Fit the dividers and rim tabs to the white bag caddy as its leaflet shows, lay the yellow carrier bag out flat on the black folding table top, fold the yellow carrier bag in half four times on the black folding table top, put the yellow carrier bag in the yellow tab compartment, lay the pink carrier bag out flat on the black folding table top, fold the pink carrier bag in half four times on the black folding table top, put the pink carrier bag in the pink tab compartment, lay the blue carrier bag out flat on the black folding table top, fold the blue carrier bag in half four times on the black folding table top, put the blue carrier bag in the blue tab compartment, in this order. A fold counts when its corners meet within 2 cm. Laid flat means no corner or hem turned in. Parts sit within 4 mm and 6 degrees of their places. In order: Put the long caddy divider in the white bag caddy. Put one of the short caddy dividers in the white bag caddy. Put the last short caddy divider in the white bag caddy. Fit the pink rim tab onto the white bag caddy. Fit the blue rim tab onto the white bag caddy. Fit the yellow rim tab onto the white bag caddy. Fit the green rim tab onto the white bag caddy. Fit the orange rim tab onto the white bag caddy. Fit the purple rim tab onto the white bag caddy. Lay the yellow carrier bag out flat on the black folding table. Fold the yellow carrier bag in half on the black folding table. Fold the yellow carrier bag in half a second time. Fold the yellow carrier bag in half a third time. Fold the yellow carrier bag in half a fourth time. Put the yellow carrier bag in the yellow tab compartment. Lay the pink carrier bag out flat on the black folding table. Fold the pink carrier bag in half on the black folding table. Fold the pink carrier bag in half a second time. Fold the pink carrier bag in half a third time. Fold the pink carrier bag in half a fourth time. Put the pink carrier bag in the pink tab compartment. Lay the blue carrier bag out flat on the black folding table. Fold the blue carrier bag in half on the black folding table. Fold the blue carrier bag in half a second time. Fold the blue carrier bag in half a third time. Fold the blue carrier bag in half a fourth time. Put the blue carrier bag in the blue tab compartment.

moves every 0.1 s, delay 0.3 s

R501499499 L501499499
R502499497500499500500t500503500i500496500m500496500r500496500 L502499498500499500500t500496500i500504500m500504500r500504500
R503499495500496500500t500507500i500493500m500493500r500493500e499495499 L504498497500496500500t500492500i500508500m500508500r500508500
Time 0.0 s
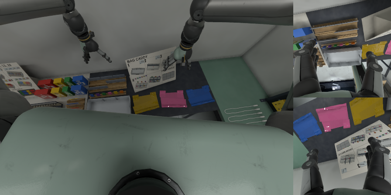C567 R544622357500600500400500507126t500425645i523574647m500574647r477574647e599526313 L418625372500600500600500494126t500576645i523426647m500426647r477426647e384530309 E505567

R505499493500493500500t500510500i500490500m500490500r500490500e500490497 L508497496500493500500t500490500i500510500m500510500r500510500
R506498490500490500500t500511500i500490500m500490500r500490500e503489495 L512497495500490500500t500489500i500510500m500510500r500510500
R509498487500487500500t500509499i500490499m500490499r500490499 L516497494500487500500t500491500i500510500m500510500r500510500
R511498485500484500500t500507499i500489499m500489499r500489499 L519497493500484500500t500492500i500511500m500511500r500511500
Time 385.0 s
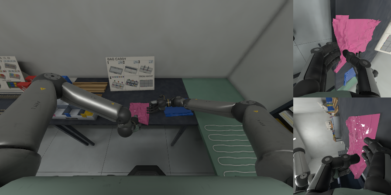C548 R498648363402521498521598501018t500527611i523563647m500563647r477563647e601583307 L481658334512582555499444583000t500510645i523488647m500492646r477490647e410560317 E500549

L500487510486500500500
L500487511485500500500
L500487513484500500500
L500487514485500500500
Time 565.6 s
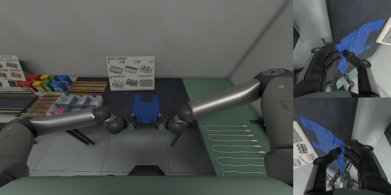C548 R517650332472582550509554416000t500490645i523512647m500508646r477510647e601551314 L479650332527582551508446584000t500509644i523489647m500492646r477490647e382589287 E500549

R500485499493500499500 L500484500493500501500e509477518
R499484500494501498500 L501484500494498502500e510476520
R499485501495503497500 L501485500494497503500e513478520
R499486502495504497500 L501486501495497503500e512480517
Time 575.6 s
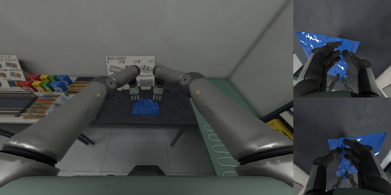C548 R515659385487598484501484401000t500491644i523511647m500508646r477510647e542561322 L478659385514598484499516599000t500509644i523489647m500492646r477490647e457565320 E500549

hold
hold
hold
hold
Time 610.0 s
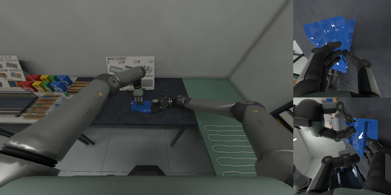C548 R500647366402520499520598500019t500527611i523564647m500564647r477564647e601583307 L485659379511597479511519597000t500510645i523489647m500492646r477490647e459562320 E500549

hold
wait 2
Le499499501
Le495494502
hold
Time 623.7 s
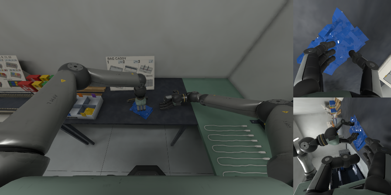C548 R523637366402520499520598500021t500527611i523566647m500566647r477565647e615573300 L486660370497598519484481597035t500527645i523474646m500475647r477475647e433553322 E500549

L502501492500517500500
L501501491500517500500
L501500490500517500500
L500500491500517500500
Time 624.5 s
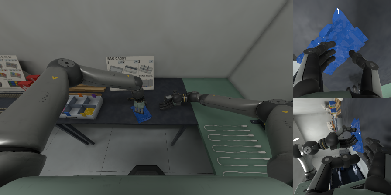C548 R523637366402520499520598500021t500527611i523566647m500566647r477565647e615573300 L488660363506598518534481592035t500527645i523474646m500474647r477475647e428549322 E500549

L496500490500517500500
L496500490500517500500
L497500492500514500500
L498500494500510499500r500498501
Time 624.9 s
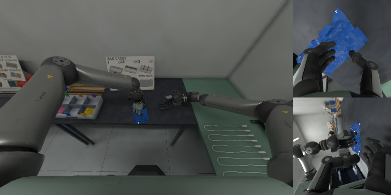C548 R523637366402520499520598500021t500527611i523566647m500566647r477565647e615573300 L488660360510598516556481581035t500527645i523474646m500474647r477474647e425547321 E500549

L498500496500505500500r500499501
L498500498500502500500
Lr500499501
Lr500499501
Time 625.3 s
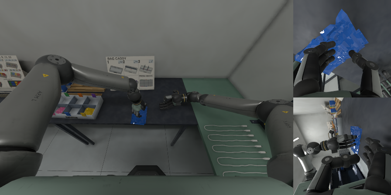C548 R523637366402520499520598500021t500527611i523566647m500566647r477565647e615573300 L487660357513598513570481569035t500527645i523474646m500474647r477473646e423545321 E500549

hold
R498499498 L499498500t500502500i500498500m500497500r500497500
R495499497 L499490500t500505500i500495500m500492500r500493500
R492500496 L499481499501498499500t500509500i500491500m500491500r500489500
R489500495 L499480496502493497500t500511500i500489500m500490500r500490500
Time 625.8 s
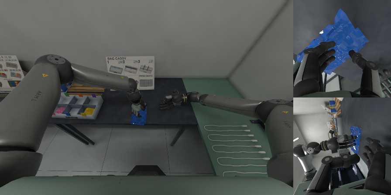C548 R523637366402520499520598500021t500527611i523566647m500566647r477565647e615573300 L487660357513598513571482568035t500527645i523474646m500474647r477474647e422545321 E500549

R489500494 L498487492503487496500t500512500i500488500m500490500r500490500
R489500495 L496491489503484494500t500513500i500488500m500489500r500490500
R490500495 L495493485503483494500t500510500i500491500m500491500r500492500
R490500495 L494493481503483494500
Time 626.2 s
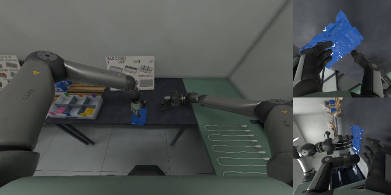C548 R519637364402520499520598500021t500527611i523566647m500566647r477565647e614573300 L487654356515598516565478573053t500535645i523465647m500465647r477464647e419542320 E500549

R490500495 L494493477503483494500e482502494
R489500494 L493495475503483494500e484501494
R489500495 L493496476504484494500
R490501495 L494497476504484494500
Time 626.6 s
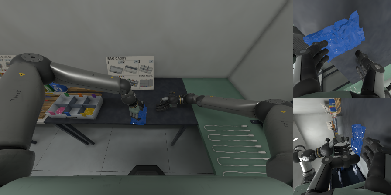C548 R516637363402520499520598500021t500527611i523566647m500566647r477565647e614574301 L486651350518596523545471584072t500545645i523456647m500455647r477456647e411543317 E500549

R490500495 L495497477503484494500
R490500495 L496498479503484494500
R490500495 L498500481505486495500
R490500495 L499505484509491498500
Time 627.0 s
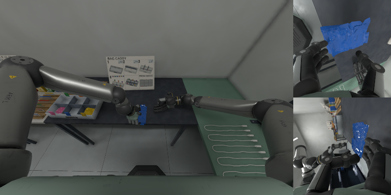C548 R511638361402520499520598500021t500527611i523566647m500566647r477565647e613574302 L483649340520592534520463591074t500547645i523455647m500455647r477455647e404544314 E500549

R491500495 L500511486513496501500
R494500497 L500517487515499502500
L501522487516499501500
L500526488516499501500
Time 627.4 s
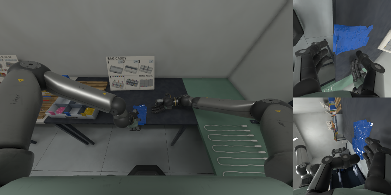C548 R507638359402520499520598500021t500527611i523566647m500566647r477565647e612575302 L482650332517586548498452588075t500547645i523455647m500454647r477455647e405548315 E500549

L500526490515499502500e524542502
L500517493509500501500e516526498
L500506496504500500500e507508500
Le502499499
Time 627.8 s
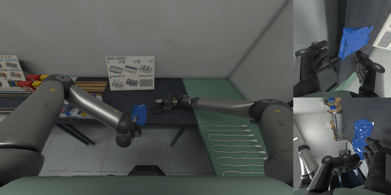C548 R506639358402520499520598500021t500527611i523566647m500566647r477565647e612575302 L482660327515573566499433574075t500547645i523455647m500454647r477455647e416562318 E500549

hold
L500500499
L500503506
L500507513500499501500
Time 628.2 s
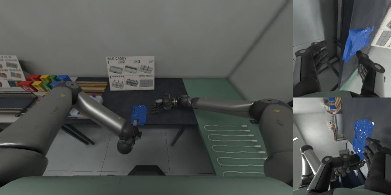C548 R506639358402520499520598500021t500527611i523566647m500566647r477565647e611575302 L482664327514569571499429570075t500547645i523455647m500454647r477455647e419570318 E500549

L501511511
L500514505
L500513501
L499511499
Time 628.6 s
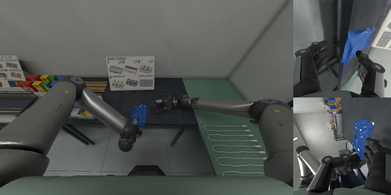C548 R506639358402520499520598500021t500527611i523566647m500566647r477565647e611575303 L482666330513569571499429570075t500547645i523455647m500454647r477455647e425565320 E500549

L499506499
L499502499
hold
Lt500496500
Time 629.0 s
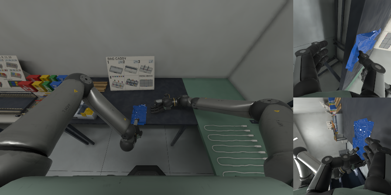C548 R506639358402520499520598500021t500527611i523566647m500566647r477565647e611575303 L482672331513569571499428570077t500549645i523455647m500454647r477455647e432563322 E500549

hold
L498500499t500495500
L496500498
L495501495t500494501
L496501492
L497501489t500493501
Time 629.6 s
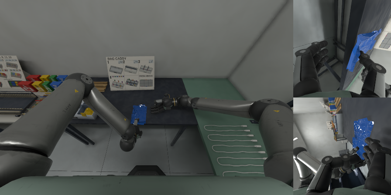C548 R506639358402520499520598500021t500527611i523566647m500566647r477565647e611575303 L482672332513569571499428570078t500550645i523455647m500454647r477455647e433563322 E500549

L498500489
Lt500492500
Lt500492500
L500501497t500492500
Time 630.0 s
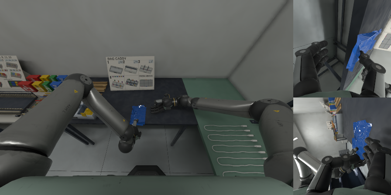C548 R506639358402520499520598500021t500527611i523566647m500566647r477565647e611575303 L481672329513569571499428569078t500550645i523455647m500454647r477455647e431564321 E500549

Lt500491500
hold
R492500499 L500497501t500497500i500503500m500503500r500503500
R478504500 L502488509t500499500i500507500m500506500r500506500
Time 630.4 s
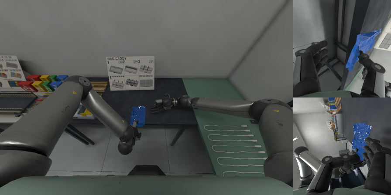C548 R506639358402520499520598500021t500527611i523566647m500566647r477565647e611575303 L481671328513569571499428569077t500549645i523455647m500454647r477455647e430566321 E500549

R469506501 L503484516i500510500m500510500r500510500
R470507501 L501488519i500512500m500511500r500511500
R477508500 L500492515i500512500m500512500r500512500e504480502
R486507499 L500494504i500512500m500512500r500512500e494494500
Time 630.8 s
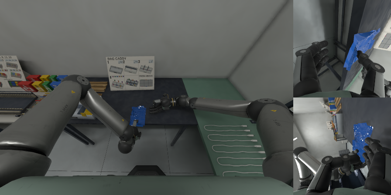C548 R501640359402520499520598500021t500527611i523566647m500566647r477565647e609577304 L481669330513569571499428570072t500546645i523457647m500456647r477457647e428563321 E500549

R493507499 L500495497i500512500m500512500r500512500e490502499
R496507499 L500495495i500499500m500512500r500512500
R498508499 L500495495i500497500m500512500r500512500
R500507500 L500495495t500497499i500501499m500499499r500500499
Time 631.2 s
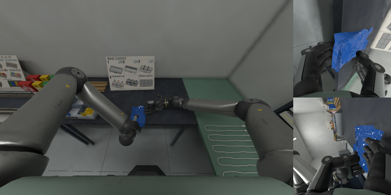C548 R491643359402520499520598500021t500527611i523566647m500566647r477565647e602580307 L481666336513570571499429570060t500547645i523470647m500469647r477470647e428557321 E500549

R500505499 L500496495t500492500i500507499m500500499r500500499
R499503498 L500499495t500491500i500508499m500499499
Lt500492499i500507499r500501499
L500500498t500499500i500500501m500502500r500502500
